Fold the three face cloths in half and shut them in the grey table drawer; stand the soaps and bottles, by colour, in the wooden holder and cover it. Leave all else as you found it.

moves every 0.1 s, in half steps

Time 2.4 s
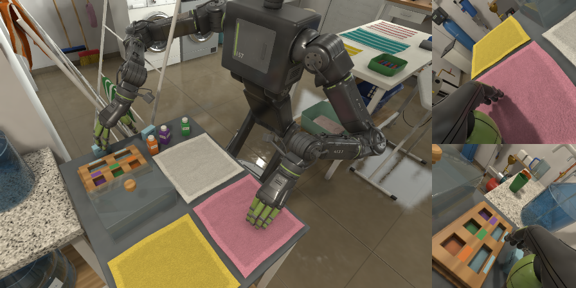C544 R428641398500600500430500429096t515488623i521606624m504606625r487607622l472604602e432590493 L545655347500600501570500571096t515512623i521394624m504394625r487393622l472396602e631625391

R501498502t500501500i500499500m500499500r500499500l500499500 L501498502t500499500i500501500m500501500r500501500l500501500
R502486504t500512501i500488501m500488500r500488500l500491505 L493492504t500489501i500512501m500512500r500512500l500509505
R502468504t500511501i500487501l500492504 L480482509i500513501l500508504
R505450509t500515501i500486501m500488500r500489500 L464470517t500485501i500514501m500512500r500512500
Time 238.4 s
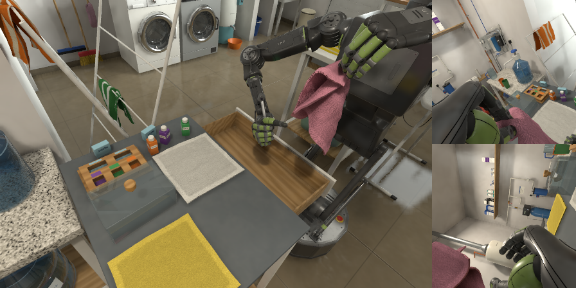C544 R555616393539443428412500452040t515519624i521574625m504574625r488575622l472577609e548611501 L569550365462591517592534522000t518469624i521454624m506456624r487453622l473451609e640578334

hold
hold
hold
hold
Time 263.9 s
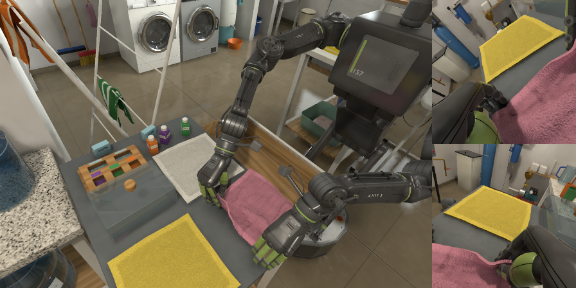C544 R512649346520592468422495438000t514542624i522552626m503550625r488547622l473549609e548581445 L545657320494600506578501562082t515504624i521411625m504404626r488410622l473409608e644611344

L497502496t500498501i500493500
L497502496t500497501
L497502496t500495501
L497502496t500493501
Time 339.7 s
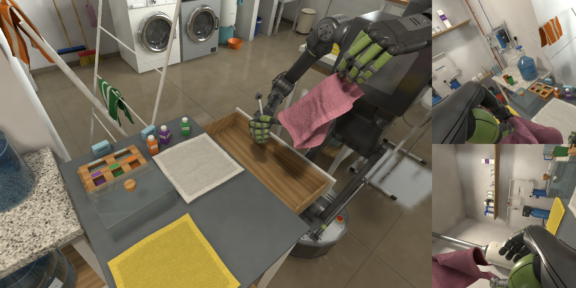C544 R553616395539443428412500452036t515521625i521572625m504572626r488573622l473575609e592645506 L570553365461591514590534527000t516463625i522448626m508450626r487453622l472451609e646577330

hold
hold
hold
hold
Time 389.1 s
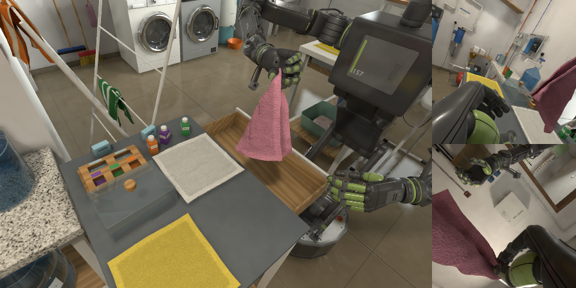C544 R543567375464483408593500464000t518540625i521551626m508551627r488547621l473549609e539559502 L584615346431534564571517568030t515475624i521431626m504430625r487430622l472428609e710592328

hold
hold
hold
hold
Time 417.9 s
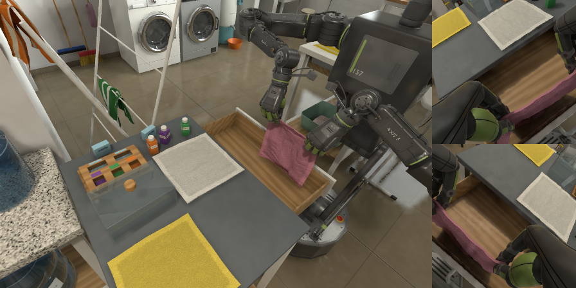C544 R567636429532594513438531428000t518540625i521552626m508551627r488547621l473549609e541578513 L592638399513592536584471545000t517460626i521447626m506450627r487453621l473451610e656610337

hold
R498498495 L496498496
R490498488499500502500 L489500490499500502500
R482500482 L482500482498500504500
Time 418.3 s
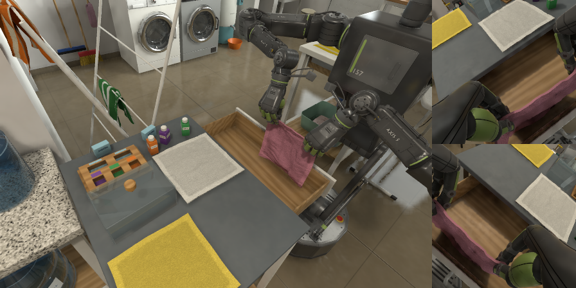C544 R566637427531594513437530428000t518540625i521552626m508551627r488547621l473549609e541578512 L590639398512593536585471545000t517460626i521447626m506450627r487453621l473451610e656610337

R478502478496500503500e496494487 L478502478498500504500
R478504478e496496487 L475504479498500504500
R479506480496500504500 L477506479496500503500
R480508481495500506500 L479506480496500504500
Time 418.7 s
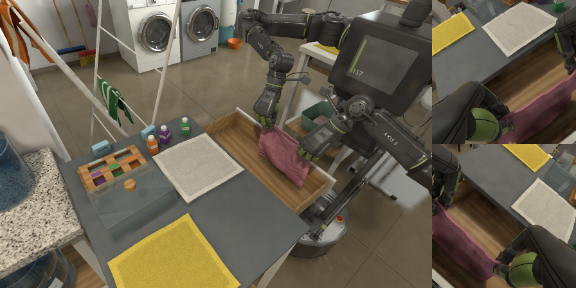C544 R561638423530595511437528428000t518540625i521552626m508551627r488547621l473549609e540577509 L585640393510593535585474545000t517460626i521447626m506450627r487453621l473451610e656609336

R482510482495500506500 L479508483494500508500
R483514485493500510500 L481514484492498512500
R485518486491500513500 L484518483489498513500
R487520487489500513500 L486522484489500513500
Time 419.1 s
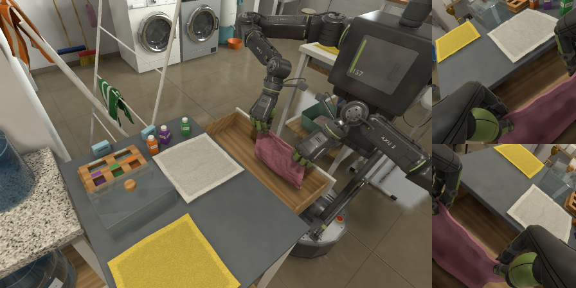C544 R556642419522598505435518426000t518540625i521552626m508551627r488547621l473549609e540580508 L580644389502596528587484547000t517460626i521447626m506450627r487453621l473451610e656611336

R487522487489500513500 L487524487489500513500
R484524487488500514500 L485524486488500514500
R485522486488500514500 L485522486490500515500e512506499
R487522487488500514500 L485522486490500515500
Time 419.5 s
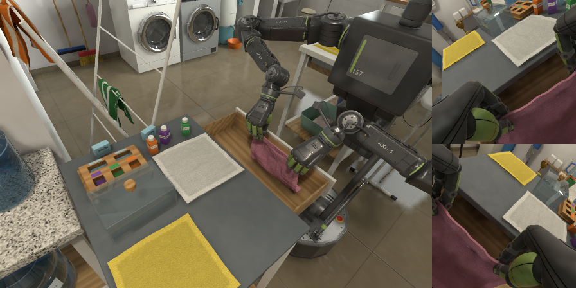C544 R551648415512599497434505425000t518540625i521552626m508551627r488547621l473549609e540584509 L575650386492598521588497548000t517460626i521447626m506450627r487453621l473451610e659613337

R488522487488500514500 L485522486488500514500
R487522487488500514500 L487524487488500514500
R487522487488500514500 L487522487488500514500
R487524487489500513500 L485524486489500513500
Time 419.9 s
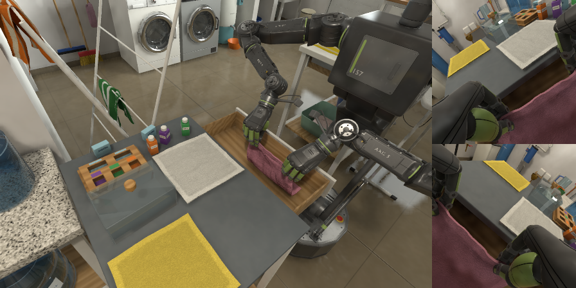C544 R548653412502599488435492425000t518540625i521552626m508551627r488547621l473549609e541588508 L571655382482598512587510548000t517460625i521447626m506450627r487453621l473451610e661616338

R486524488490500511500 L485524486492500512500
R486524488492500512500 L487524487493500510500
R488522487493500510500 L487522487493500510500
R489518490494500508500e502512492 L489520490494500508500
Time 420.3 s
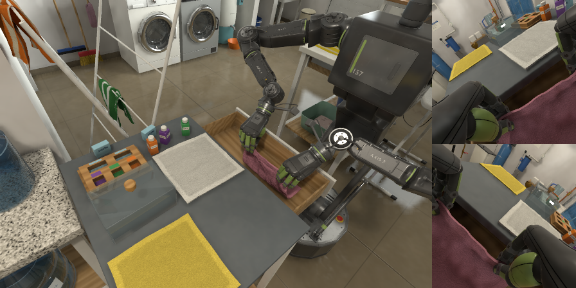C544 R544659409495598483436483425000t518541625i521552626m508551627r488547621l473549609e542593507 L567661379475597507586519547000t517460625i521447626m506450627r487453621l473451610e662619340

R494514495495500506500 L495514493495500506500
R497506496 L497506496
hold
hold
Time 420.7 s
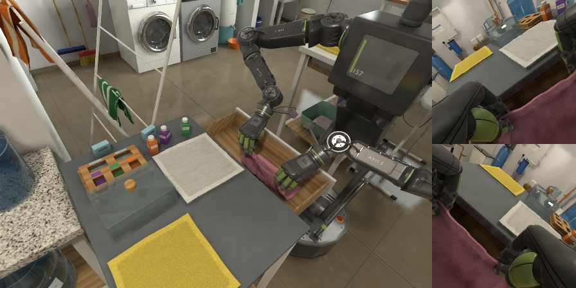C544 R543660409492598481436481426000t518541625i521552626m508551627r488547621l473549609e542594507 L566662378473596505586521547000t517460625i521447626m506450627r487453621l473451610e663620340

hold
hold
R502492501 L503490499
R500484500 L503484499
R500478500 L501476498
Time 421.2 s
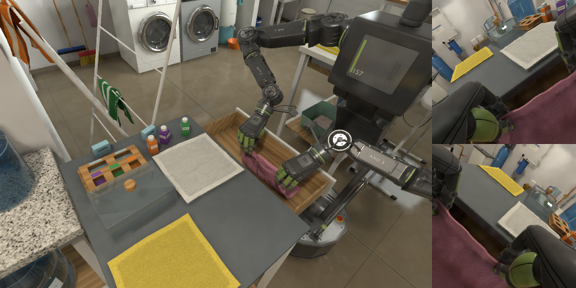C544 R543659409493598481436481426000t518541625i521552626m508551627r488547621l473549609e542594507 L566661378473596505586521547000t517460625i521447626m506450627r487453621l473451610e663619340

R500474500 L501474498
R498472499499502502500 L499472497e491484491
R496472496 L499472497
R492474494 L495474493
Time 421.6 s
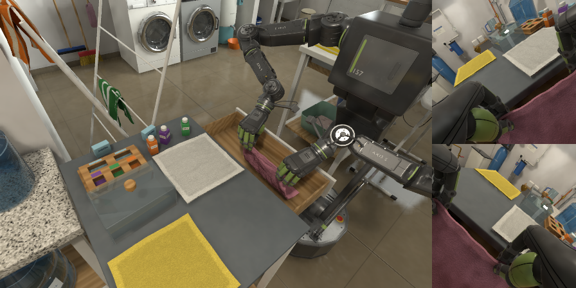C544 R542653408492598481435480426000t518541625i521552626m508551627r488547621l473549609e542592508 L566655378473596505586521546000t517460625i521447626m506450627r487453621l473451610e661616339

R491476491 L491476491
R495486493 L493484492
R497496496500500500500 L497496496
R502510501 L502512501
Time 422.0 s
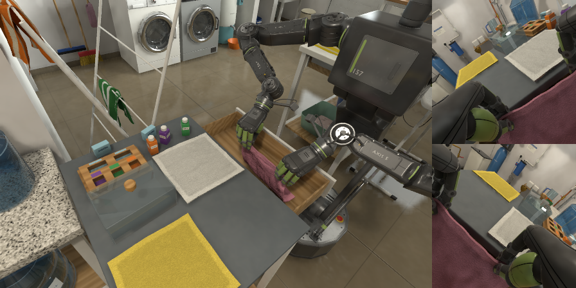C544 R540651407492598481435480426000t518541625i521552626m508551627r488547621l473549609e541590507 L564653376473596505586521547000t517460625i521447626m506450627r487453621l473451610e660615338

R507522504 L507524504
R511526505 L511526505499500502500
R510526507499500502500 L511526505
R510524507496500503500e504512502 L511524505498500504500
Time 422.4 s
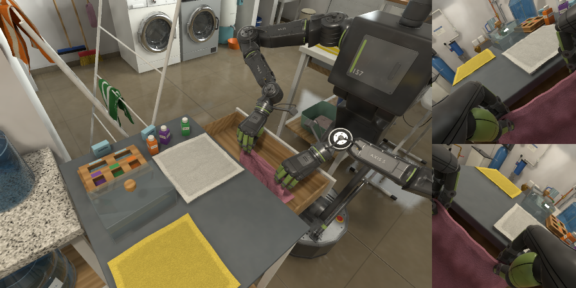C544 R541656408492598481435480426000t518541625i521552626m508551627r488547621l473549609e542593507 L565658377473596505586522546000t517460625i521447626m506450627r487453621l473451610e662618340

R510522507496500504500 L510522507498500504500
R507516504 L507518504496500503500
R507512504499500502500 L505512503e501502503
L504506502499500502500
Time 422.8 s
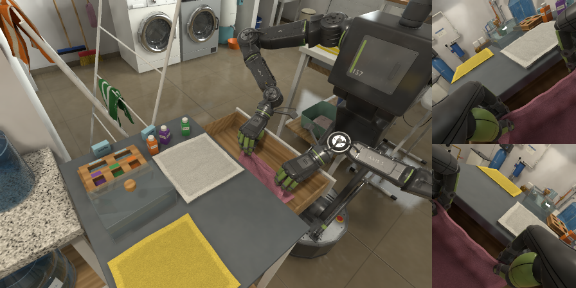C544 R543661409490597479436477427000t518541625i521552626m508551627r488547621l473549609e543596508 L566663378471596503585525546000t517460625i521447626m506450627r487453621l473451610e663620341

R502500501
hold
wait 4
R502502501 L503502499
R502508501497500501500 L503506499
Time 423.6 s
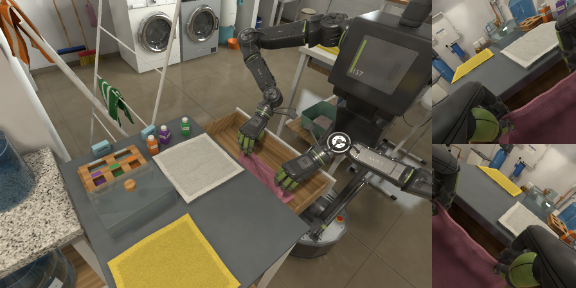C544 R543661409490597479436477427000t518541625i521552626m508551627r488547621l473549609e543596508 L566663378471596503585525546000t517460625i521446626m506450627r487453621l473451610e664620341

R504510500496500500500 L504508500497500501500
R504510502496502498500 L504508500
R502510501496502498500 L503508499497500501500
R502510501 L503508499
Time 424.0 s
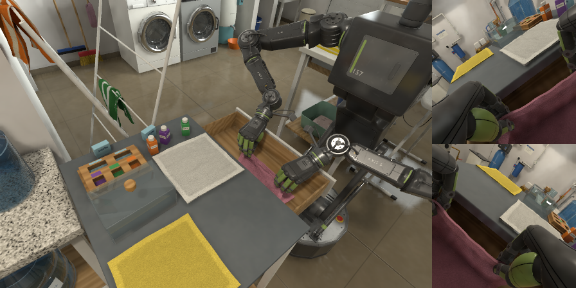C544 R543664409490597476435476428000t518541625i521552626m508551627r488547621l473549609e544598508 L567665378470595501585526546000t517460625i521446626m506450627r487453621l473451610e664622342

R504508502497500501500 L503508499497498501500
R504508502496500500500 L503508499
R504508502 L504508500
R504508502498500499500 L504508500499500502500
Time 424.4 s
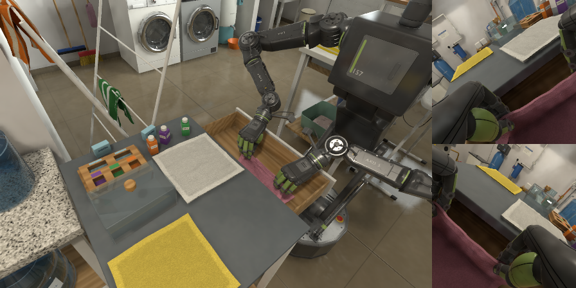C544 R543666409491596474435474429000t518541625i521552626m508551627r488547621l473549609e545599509 L567667378470595500585527546000t517460625i521446626m506450627r487453621l473451610e664623342

R504510500496500498500 L504508497497500501500
R504510500 L504508497
R505508503497500501500 L504508500497498501500
R505508503497500501500 L504508502
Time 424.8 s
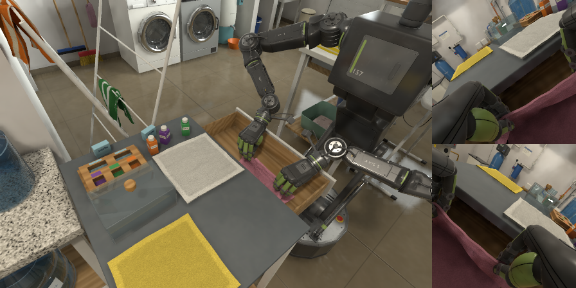C544 R544669409491596472435473429000t518541625i521552626m508551627r488547621l473549609e546601509 L567670378469595498584528546000t517460625i521446626m506450627r487453621l473451610e665624343

R506510505 L504506502
R505508503498500499500 L504506500
R505508503 L504506500
R507508504497500501500 L504506500497498501500
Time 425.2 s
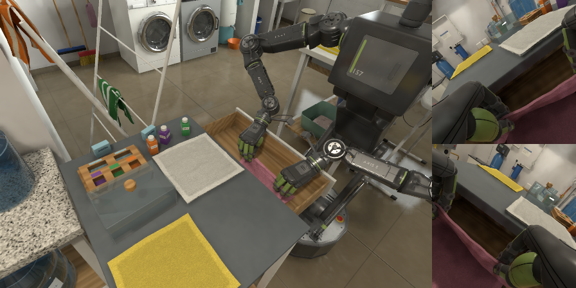C544 R545671410492595471435473429000t518541625i521552626m508551627r488547621l473549609e547603510 L567672378469595498584528546000t517460625i521446626m506450627r487453621l473451610e665625344

R507506504496500500500 L504508500
R507506504 L506508501
R507508504 L505506503498500499500
R507506504497500501500 L504506500498498499500e496498500
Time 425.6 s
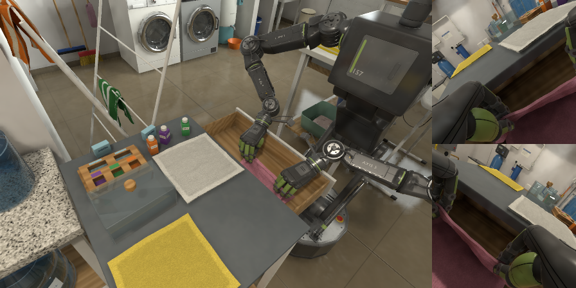C544 R546673410492595469435472430000t518541625i521552626m508551627r488547621l473549609e548604511 L568673378469595496584529547000t517460625i521446626m506450627r487453621l473451610e666626345

R507506504 L504506500
R509508504498500499500 L506506501
R509508504 L508508502498500499500
R507506504499500497500 L506506501
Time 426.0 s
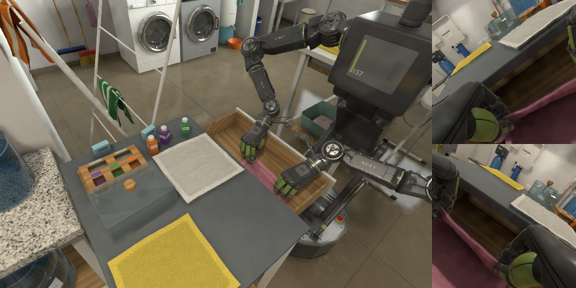C544 R547675411493594468434471430000t518541625i521552626m508551627r488547621l473549609e549606512 L569676378470595495583529547000t517460625i521446626m506450627r487453621l473451610e666626345

R507506504 L505504503498498499500
R508506506501500498500 L507506504
R508506506501500498500 L507506504
R509506504501500498500e496496498 L508506502501500498500
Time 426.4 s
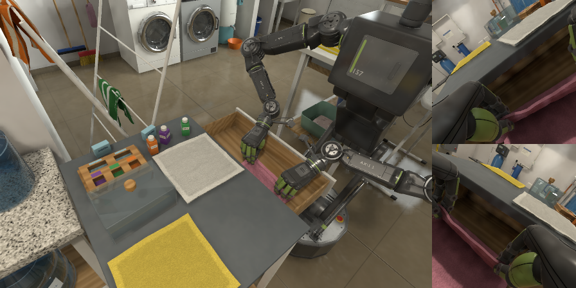C544 R548677412494594468434472430000t518541625i521552626m508551627r488547621l473549609e549606512 L570677379471595494583529548000t517460625i521446626m506450627r487453621l473451610e666627346

R507504504501500498500 L508506502
R507504504501500498500 L508506502499498497500
R510506507502500496500 L509504504
R510506507 L509504504
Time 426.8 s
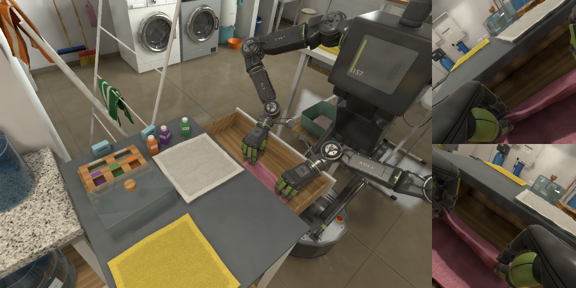C544 R550679413497595469433474430000t518541625i521552626m508551627r488547621l473549609e549606512 L571679380472596494583527548000t517460625i521446626m506450627r487453621l473451610e666628347

R509504504501500498500 L510504503
R509504504501500498500 L510504503499498497500
R509504504501498498500 L509504504
R508504506501498498500 L509504504
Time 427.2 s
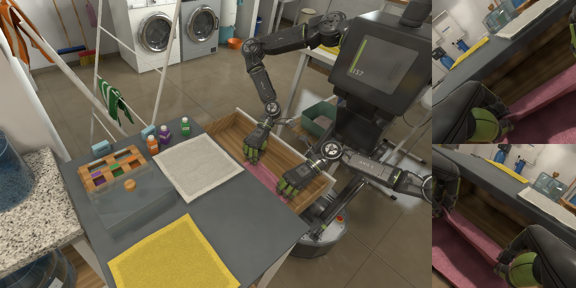C544 R552680414498595469433476429000t518541625i521552626m508551627r488547621l473549609e549607512 L573680381474596493583526549000t517460625i521446626m506450627r487453621l473451610e666629348

R508504506502500496500 L509504504
R510504507 L509504504499500497500
R511504505502500496500 L509504504
R509504504504500497500 L507504504501498498500
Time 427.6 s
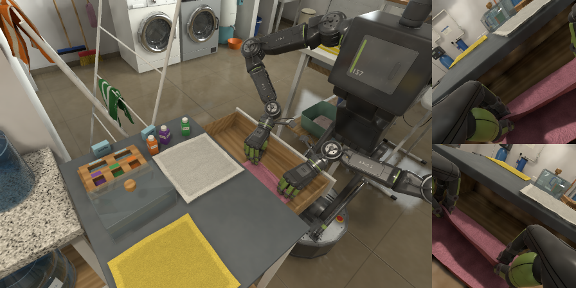C544 R553681415500595470433478429000t518541625i521552626m508551627r488547621l473549609e550607513 L574681382475597493584525549000t517460625i521447626m506450627r487453621l473451610e667630349

R509504504504500497500 L510504503502498496500
R508502506502500496500 L510502503
R510502507502500496500 L509502504501500498500
R510504507504500497500 L509504504501500498500
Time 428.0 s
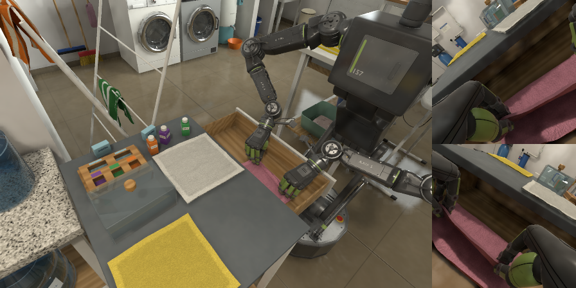C544 R555683416503596472432482429000t518541625i521552626m508551627r488547621l473549609e550607513 L576683383477597494584523550000t517460625i521447626m506450627r487453621l473451610e667630349

R510504507504500497500 L509502504501500498500
R509502504502500496500 L509502504502500496500
R510504507502500496500 L509504504
R510504507504500497500 L509504504499500497500e497496496
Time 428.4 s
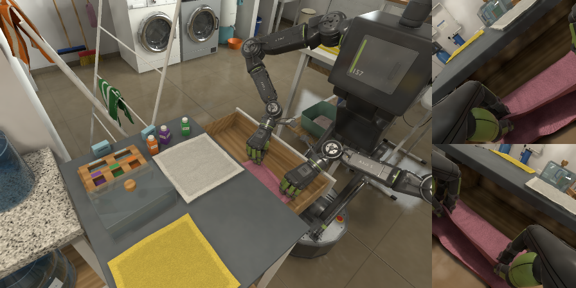C544 R557684418506596474432485428000t518541625i521552626m508551627r488547621l473549609e550607513 L577684384479598495584521550000t517460625i521447626m506450627r487453621l473451610e668631349

R510502507504500497500 L511502505499500497500
R509500504502500496500 L509500504501500498500
hold
hold
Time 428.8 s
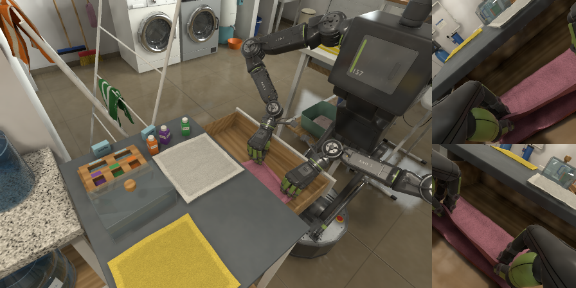C544 R559685419508597475432487428000t518541625i521552626m508551627r488547621l473549609e550607513 L579684385481598495584519550000t517460625i521447626m506450627r487453621l473451610e667630349

R502498501
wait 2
Rt498516493
Rt493483501
Rt491476502
Rt491476501i497478489
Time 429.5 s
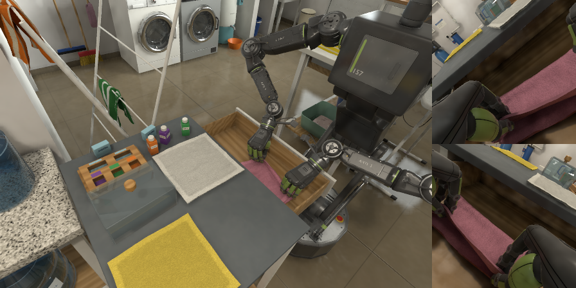C544 R559685419508597475431487428003t513521627i520537620m505539620r488547621l473549609e550607513 L579684385480598495584519550000t517460625i521447626m506450627r487453621l473451610e667630349

R501498503502500501500t493478498
R502498501
L503498499
hold
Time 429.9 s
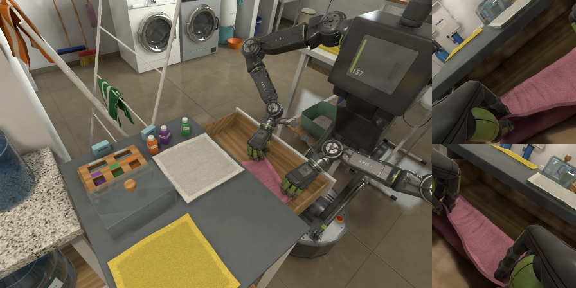C544 R558685419508597476431488428014t508504625i518529615m505538619r488547621l473549609e550607513 L579684385481598495584520550000t517460625i521447626m506450627r487453621l473451610e667630349

hold
Ri500499499
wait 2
Lt498492495
Lt494516500
Lt494519501
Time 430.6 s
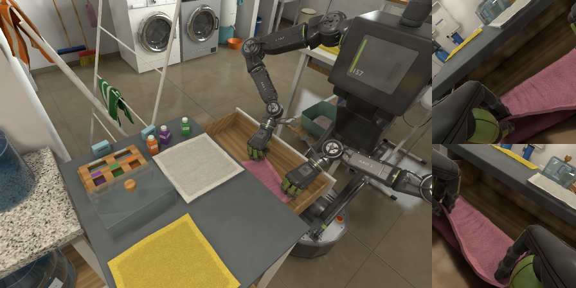C544 R558685419508597476432488428015t508503624i518528614m505538619r488547621l473549609e550607513 L579684385481598495584519550000t517462625i521448626m506452626r487453621l473451610e667630349

Lt493523500
Lt494522498
hold
Lt498510498
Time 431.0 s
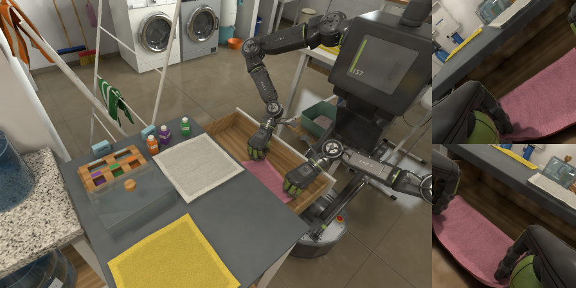C544 R559685419508597476432488428015t508503624i518528614m505538619r488547621l473549609e550607513 L579684385481598495584519550009t509490625i519468615m505463619r487453621l473451610e667630349

hold
hold
hold
hold
R501498498t507520500i503524510m500526506r499524501l499516501 L501498498t507486501i502473510m500471507r499475501l498482501
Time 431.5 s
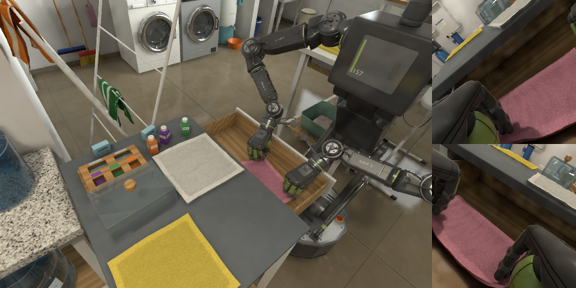C544 R559685419508597476432488428015t508503624i518528614m505538620r488547622l473549609e550607513 L579684385481598495584519550015t508496624i519469615m505463619r487452621l473450610e667630349

R499498497t507510500i504552512m501539507r498536502l499529501 L497498496t507491501i502454511m500460508r499469501l499471501
R497498496i503546510m499537505r499531501l499527500 L496498496i501459508m500465505r499471501
R496498496i500526502m498517500r501514499l499519499 L497498496m499484500r502487499l502482498
R496498496i499511499m498509499r501503498l501510498 L497498496i500489500m499491499r502494499
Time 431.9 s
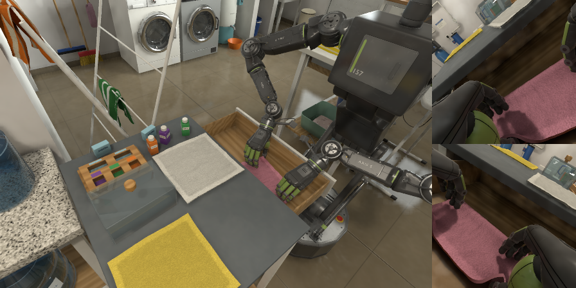C544 R557685418508597476432488428047t515513624i521575626m505576625r487580623l471579610e549607512 L578684384481598495584519550047t514487625i521425625m505425626r487421622l472421610e667630349

R497498496 L498498495i500494500l501495499
R497498496 L497498496
R497496496l501501500 L498498495
R497496496 L497498496
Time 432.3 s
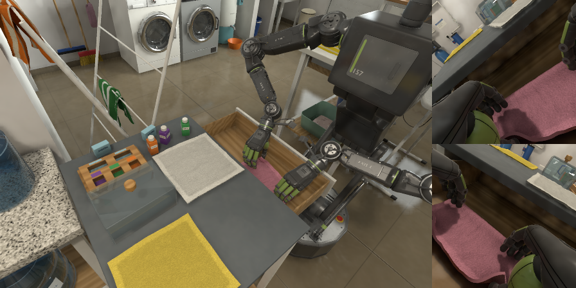C544 R557685417508597476432488428052t515513624i521580625m504580625r487580622l472583609e549607512 L577684383480598495584520550052t515487625i521420626m504420626r488419622l473417609e666630349

R497498496 L497498496
hold
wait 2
R503498499
Rt500489500i500512500m500512500r500512500l500511498 Lt500511500i500489500m500489500r500489500l500490498
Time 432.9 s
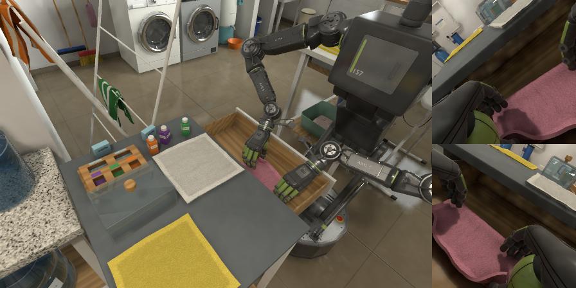C544 R556685417508597476432488428053t515513624i521580626m504580625r487581622l473583609e549607511 L576684383480598495584520550053t515487625i521420626m504420626r488419622l473417609e666630349

R504496502t501479500i500523499m500524500r501522500l499520494 L504498500t501521500i500478500m500477500r500481500l499481494
R505496503t500480500 L506496501t501521499m500478500r500478500l499482494
R505496503t500486499 L505496503t500514498i500489499
R505496503i500504500r500506500 Li500496499
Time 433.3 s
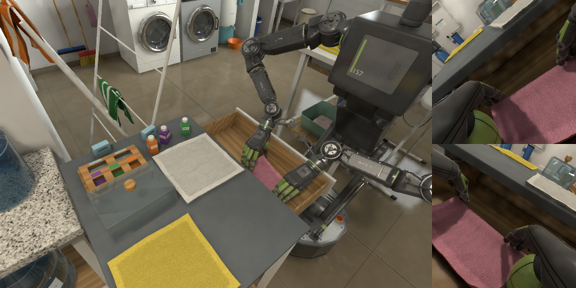C544 R557684417508597476432488428096t515492624i521602625m504603625r488602622l472602604e549606512 L577684383480598495584520550096t515508624i521398625m504397626r488397622l472398604e666630349

Ri500502500 L504496502l500499499
R504496502 L505496503t500501500
R504496502 L505496503
R504496502
